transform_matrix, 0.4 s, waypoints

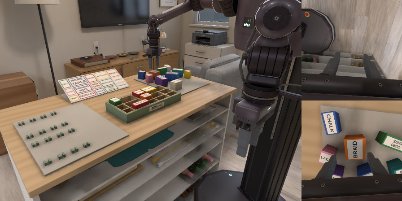R 265 -694 105, 0 0 -100, -83 -56 0, 69. L 388 297 168, 0 0 -100, 91 41 0, 51. Base. Camera 737 601 467, -30 -86 -41, -94 33 0
right matrix: 0.559 -0.829 -0.001 0.265 -0.829 -0.559 0.005 -0.694 -0.004 -0.002 -1.000 0.105; gripper: 0.069
left matrix: -0.414 0.910 -0.003 0.388 0.910 0.414 -0.001 0.297 0.001 -0.003 -1.000 0.168; gripper: 0.051
base: 0.000 0.000 0.000

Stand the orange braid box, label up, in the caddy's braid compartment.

right matrix: 0.556 -0.831 -0.002 0.261 -0.831 -0.556 -0.002 -0.703 0.000 0.002 -1.000 0.094
left matrix: -0.421 0.907 0.003 0.389 0.907 0.421 -0.005 0.298 -0.006 0.000 -1.000 0.167
